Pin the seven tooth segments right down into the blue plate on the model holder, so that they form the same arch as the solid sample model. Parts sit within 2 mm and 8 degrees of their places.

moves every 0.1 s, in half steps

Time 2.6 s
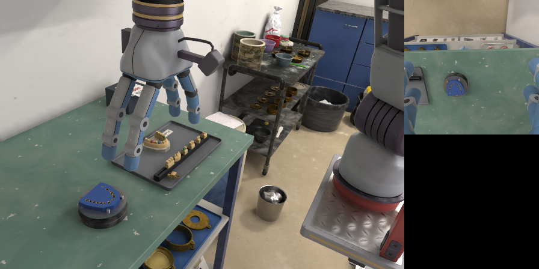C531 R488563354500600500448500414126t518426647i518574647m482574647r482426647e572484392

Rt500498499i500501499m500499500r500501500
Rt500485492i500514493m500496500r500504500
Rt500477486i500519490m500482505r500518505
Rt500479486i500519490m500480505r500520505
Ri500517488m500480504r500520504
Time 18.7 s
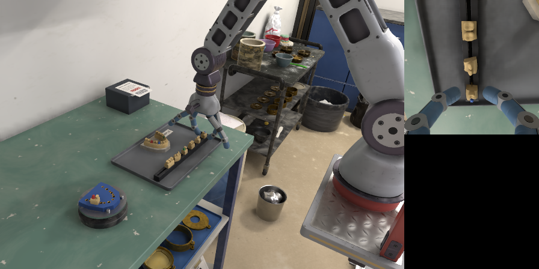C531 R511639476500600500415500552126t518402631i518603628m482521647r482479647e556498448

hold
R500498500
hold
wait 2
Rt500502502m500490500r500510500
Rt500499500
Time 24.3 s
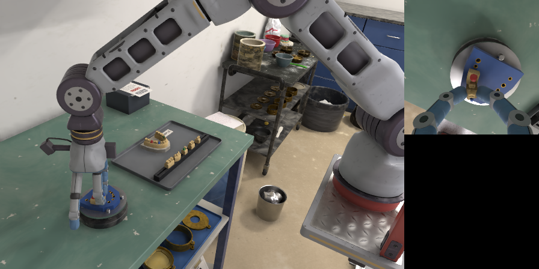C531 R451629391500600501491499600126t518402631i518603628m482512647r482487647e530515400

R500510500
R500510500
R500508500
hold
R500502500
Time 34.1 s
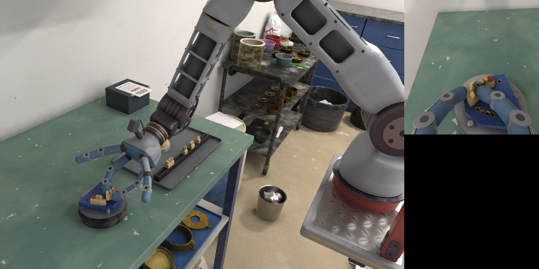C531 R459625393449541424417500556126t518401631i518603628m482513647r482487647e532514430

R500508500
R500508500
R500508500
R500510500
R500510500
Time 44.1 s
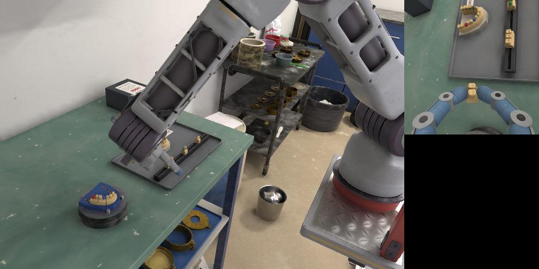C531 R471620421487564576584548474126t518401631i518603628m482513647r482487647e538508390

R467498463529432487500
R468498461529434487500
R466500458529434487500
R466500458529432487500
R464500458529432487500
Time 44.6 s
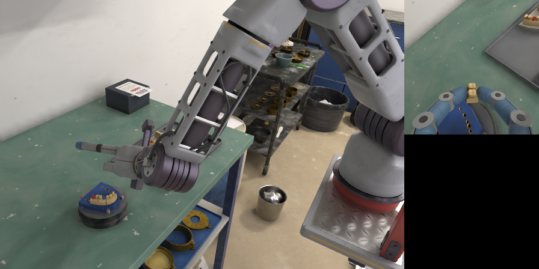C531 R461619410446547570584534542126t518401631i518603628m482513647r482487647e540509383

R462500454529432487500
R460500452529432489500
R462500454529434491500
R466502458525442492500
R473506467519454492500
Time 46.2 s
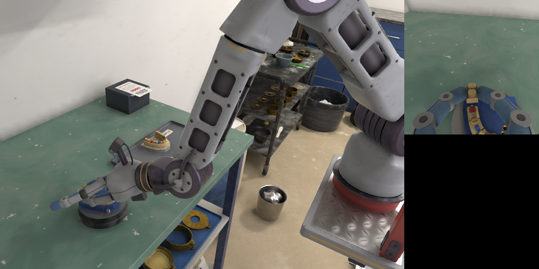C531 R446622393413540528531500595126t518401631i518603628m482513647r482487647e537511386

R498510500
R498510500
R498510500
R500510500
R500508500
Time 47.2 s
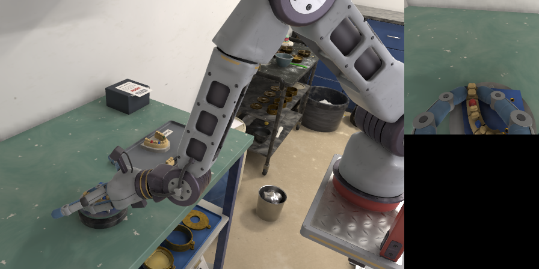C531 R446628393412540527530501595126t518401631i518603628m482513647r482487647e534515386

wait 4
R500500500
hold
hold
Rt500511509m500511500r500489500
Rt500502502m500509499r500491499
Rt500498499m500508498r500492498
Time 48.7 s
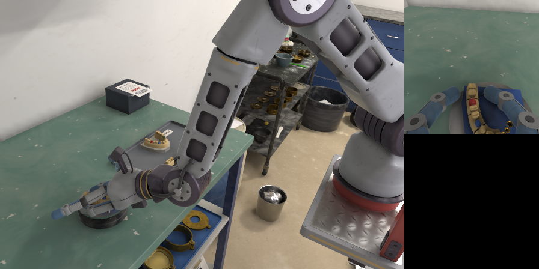C531 R446628393412540527530501595126t518399630i518603628m482523647r482478646e533515386

Rt500501500m500499500r500501500
Rt500501501
hold
hold
R500492500t500499499
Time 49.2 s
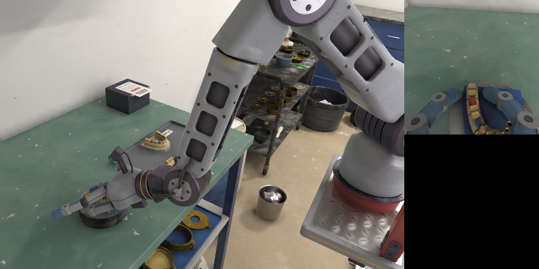C531 R446628393412540527530501595126t518401631i518603628m482522647r482479646e533515386

R500484500
R500474500
R502468502t500501500
R507468509496504500500
R514474519494508497500t500501501
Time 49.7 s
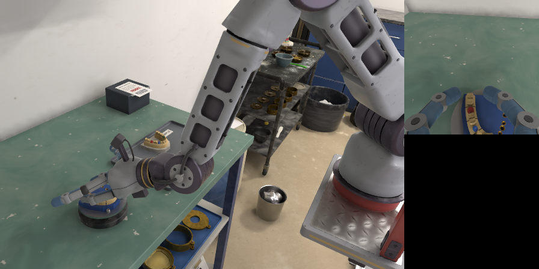C531 R447620394413541528532502595126t518401630i518603628m482522647r482479646e538509387

R527482537490518495500
R541492556485528492500
R553498573481538490500
R562498586479546486500t500499499
R567500593484554482500
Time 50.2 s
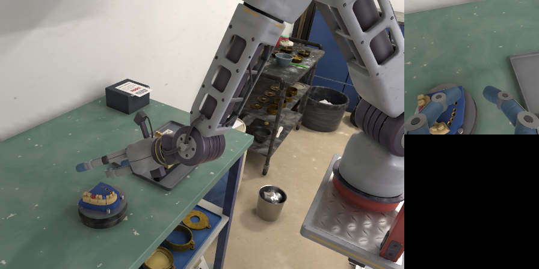C531 R461619413430554546561512578126t518401631i518603628m482522647r482479646e545501393

R569500595486558483500
R569500593490562481500t500501500
R569500593494566479500t500501501
R567500593496566480500
R569502595500566482500
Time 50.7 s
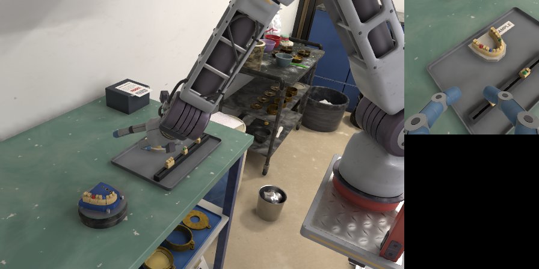C531 R481619440475567570595504530126t518401631i518603628m482522647r482479646e547497401

R571508593504566484500
R571514593505566488500t500499499
R571522593509564493500
R569528591513558495500
R561530578512548499500t500501500
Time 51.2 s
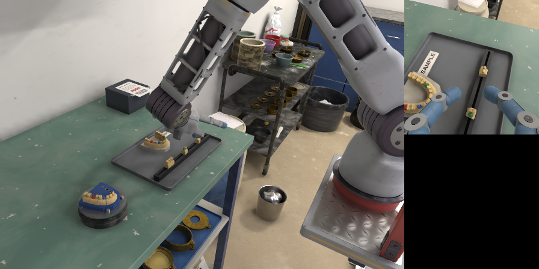C531 R502624464522562575596497474126t518401630i518603628m482522647r482479646e539504413

R550530561510538501500
R534524542508526501500
R520516526506514501500
R509506511504506500500
R502502502
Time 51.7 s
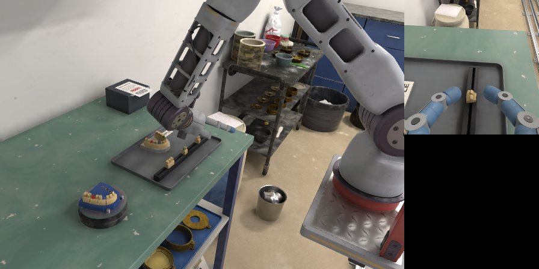C531 R509629473535559573590500457126t518402631i518603628m482522647r482479646e534510421

hold
hold
R498514500500502502500
R496526502
R498530502500502500500
R500526500
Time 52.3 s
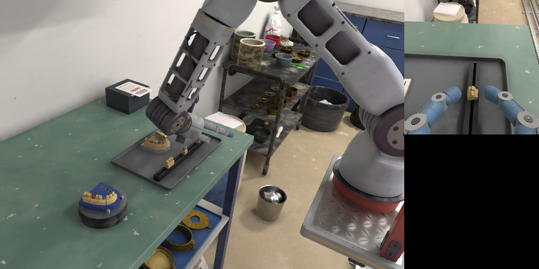C531 R509633473535559573590500456126t518402631i518603628m482522647r482479646e531513421

R500516500
hold
hold
Rt500503503m500491499r500510500
Rt500500501m500490500
Rt500499500
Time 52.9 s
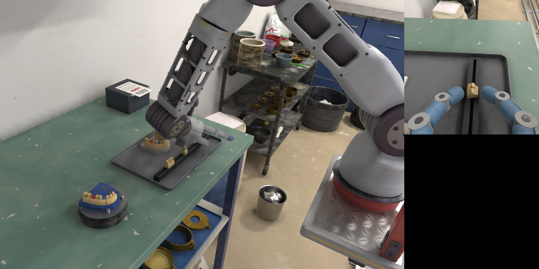C531 R509635473535559573590500456126t518403632i518603628m482518647r482482647e530515421

hold
Rt500498498m500494499r500505499
Rm500492498r500507499
Rm500490497r500509498
Rt500501500m500488496r500511497
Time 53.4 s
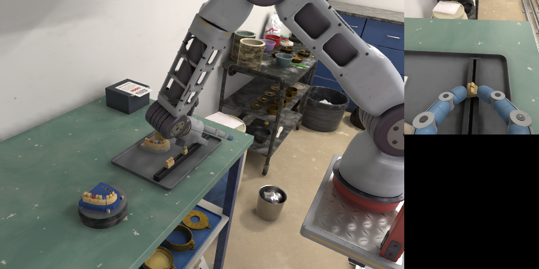C531 R509635473535559573590500456126t518400630i518603628m482513648r482487648e530515421

Rt500501501m500487495r500512496
Rm500486494r500514495
hold
hold
R500492500
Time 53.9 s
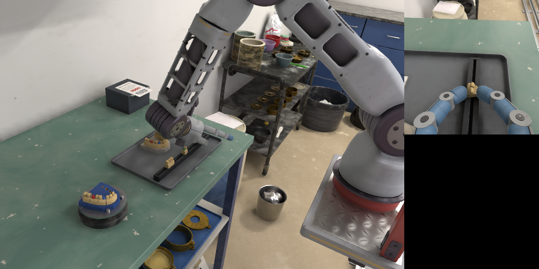C531 R509635473535559573590500456126t518401631i518603628m482513647r482487648e530515421

R500480500
R500464500
R498456498
R493454487497508506500
R486462477497516512500
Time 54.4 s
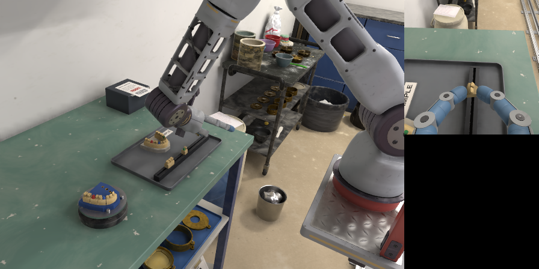C531 R509627472535559572590501456126t518401631i518603628m482512647r482487648e535508420

R474474459496530518500
R464488440494542523500
R455496427487556527500
R449498421483566527500
R446502418482570522500
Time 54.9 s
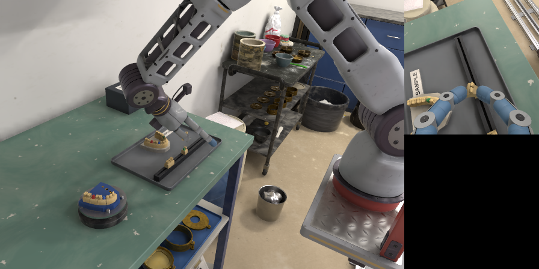C531 R500622457546572552565513425126t518401631i518603628m482512647r482487648e535509418

R447502421478572516500
R447502425475572510500
R447500425475574506500
R447502425474574499500
R447502427475574493500
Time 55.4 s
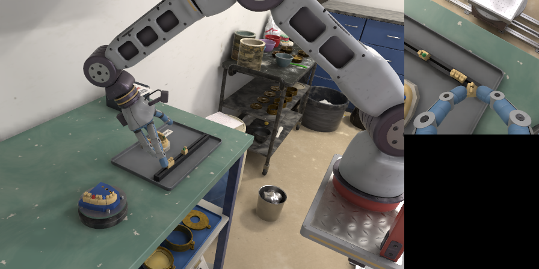C531 R484623431556583495495497400126t518401631i518603628m482512647r482487648e527519423

R445502424477574488500
R443500420477572484500
R439502420482572478500
R439502420485570472500
R445502426489558471500
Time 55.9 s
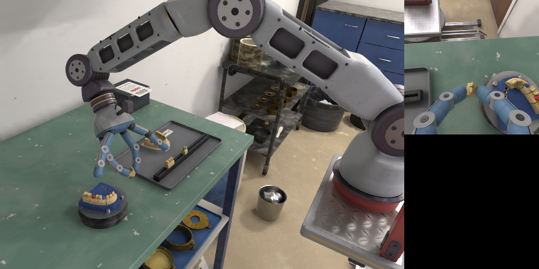C531 R469622410549571450439488422126t518401631i518603628m482512647r482487648e519534427

R454500439493546473500
R468502457496532480500
R480502474497520488500
R491502487499510494500
hold
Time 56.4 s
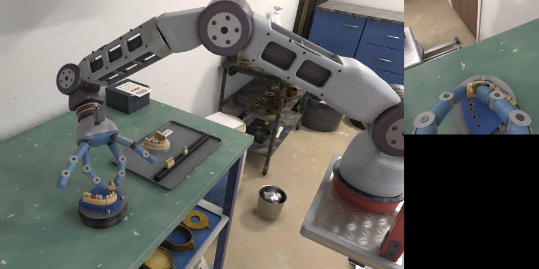C531 R460622397543560432416499446126t518401631i518603628m482512647r482487648e515541426

R500500500498502500500
hold
hold
R500502502
R500504502500498500500
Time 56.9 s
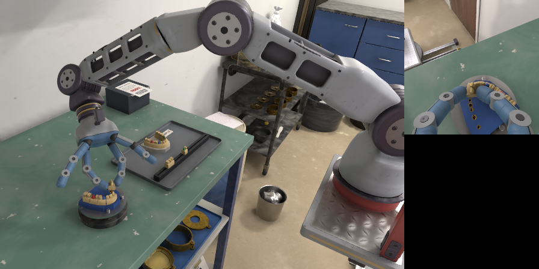C531 R460622397542559431415499447126t518401631i518603628m482512647r482487648e515541427

R502508502500496498500
R502510502502496498500
R502510502502496498500
R502510502
R500512502500498498500
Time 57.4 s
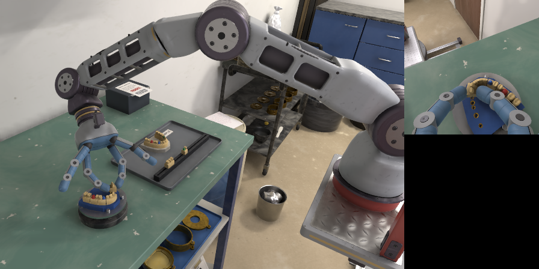C531 R460625398545559433417500444126t518401631i518603628m482512647r482487648e514544426

R500510500
R500510500
R500508500
R500510500
R500510500
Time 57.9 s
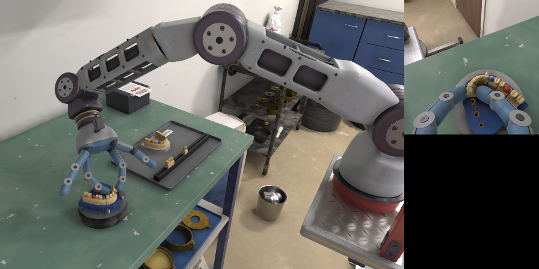C531 R460627398546559433417501444126t518401631i518603628m482512647r482487648e514546426

R500508500
R500504500
R500500500t500499500m500499499r500502498
Rm500498499r500504497
Rt500498499m500496498r500504496
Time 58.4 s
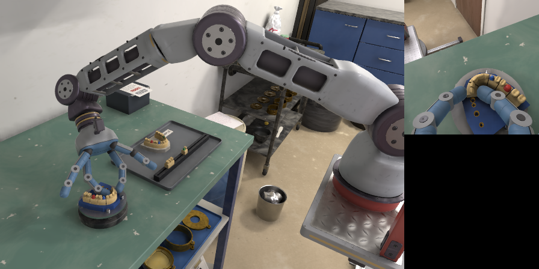C531 R460628398546559433417501444126t518400631i518603628m482514647r482486647e513547426

Rt500497498m500493497r500507496
Rm500491496r500508496
Rm500489496r500510497
Rt500513510m500501498r500497498
Rt500503502m500507498r500492498
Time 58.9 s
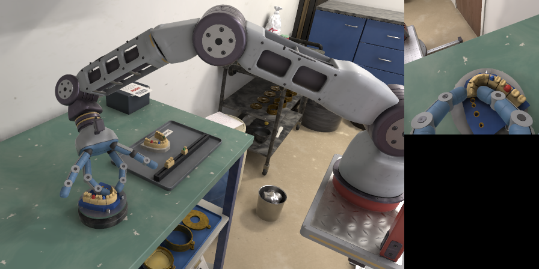C531 R460628398546559433417501444126t518400631i518603628m482513647r482487646e513547426

Rt500498498m500508498r500492498
Rt500493494m500511500r500490499
Rm500505502r500495502
Rm500501502r500499502
Rr500502502
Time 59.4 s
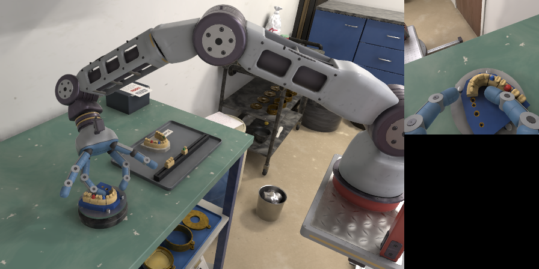C531 R460628398546559433417501444126t518398629i518603628m482523646r482476645e513547426

hold
Rt500501500
hold
Rt500502501
Rt500502501
hold
R500498500t500501501
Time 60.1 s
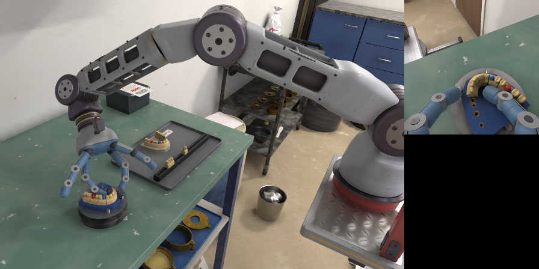C531 R460628398546559433417501444126t518401631i518603628m482522647r482479646e513547426

R500492500
R500484500
R500472500t500499500
R502466502t500499499
R509468513502506500500t500498499
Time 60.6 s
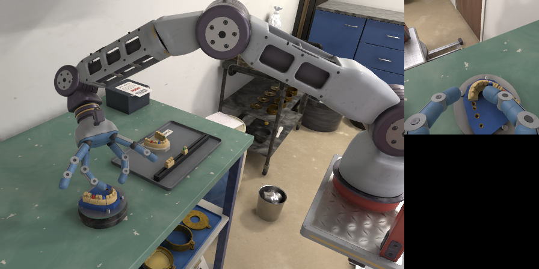C531 R460622398546559433417501444126t518400631i518603628m482522647r482479646e515543426

R520476526506514501500t500499499
R534484547512526501500t500501500
R548494567518536502500t500501500
R564498589520548502500
R573500600520558504500t500501500
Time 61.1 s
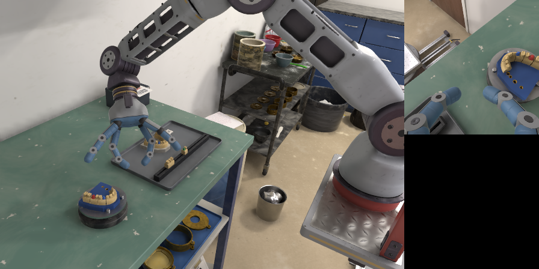C531 R472620415521569430403505476126t518400630i518603628m482522647r482479646e528522435

R576504606518562506500t500501501
R576510606514562505500
R574518606510562505500
R571526601508560505500
R562532588504552502500t500499499
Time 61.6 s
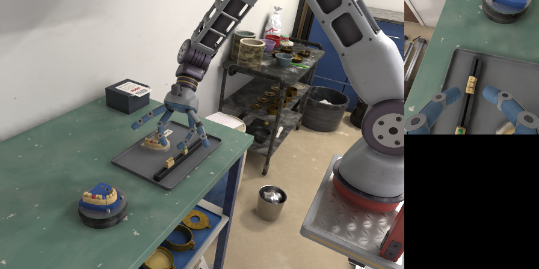C531 R491624444478575438406500534126t518402631i518603628m482522647r482479646e551503450

R551530571500542502500
R535524550500528502500
R519516530500516500500t500501500
R507510513
R502502504500502500500
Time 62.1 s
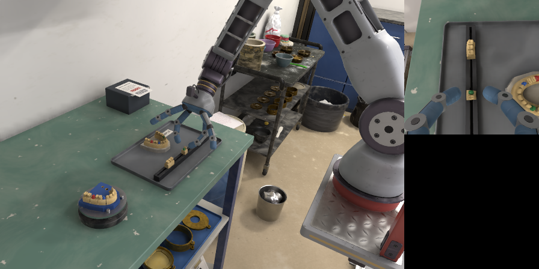C531 R497629454466574442414500551126t518402631i518603628m482522647r482479646e557503458

hold
hold
R502514500498502498500
R502528500
R502530500498502498500
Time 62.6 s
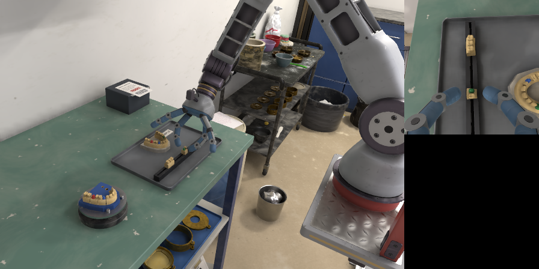C531 R498632454465574442415501552126t518402631i518603628m482522647r482479646e556504459

R500524498
R500514500
R500506500
hold
hold
Rt500503503m500491500r500510500
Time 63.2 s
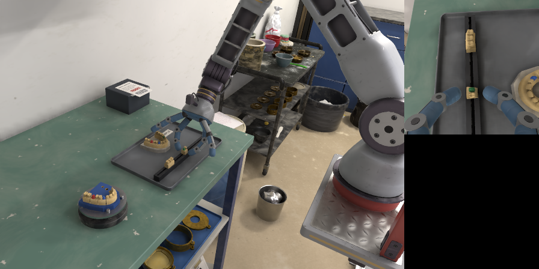C531 R498636454465574442415502553126t518402631i518603628m482522647r482479646e554507461

Rt500500501m500490500
Rt500499500
Rr500504500
Rt500498499m500495499r500504500
Rm500492498r500507500
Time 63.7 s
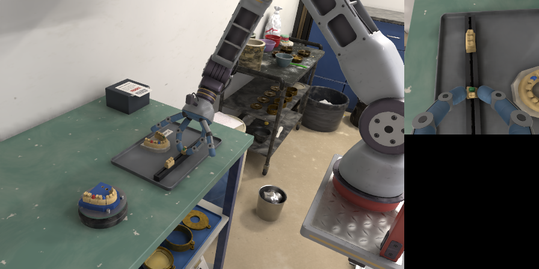C531 R498635454466574442415502553126t518401631i518603628m482514647r482486647e554507460

Rt500498499m500490497r500509499
Rt500497498m500488496r500510497
Rm500487495r500512495
Rm500486494
hold
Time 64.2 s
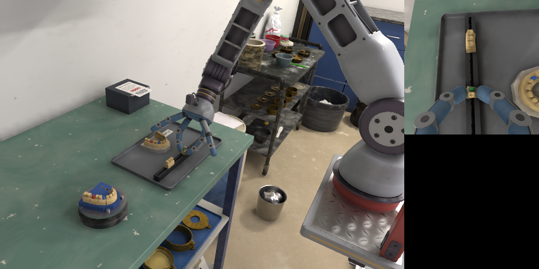C531 R498635454466574442415502553126t518397629i518603628m482513647r482487648e554507460

hold
R500490500
R500478500
R500464500
R498456498500498500500
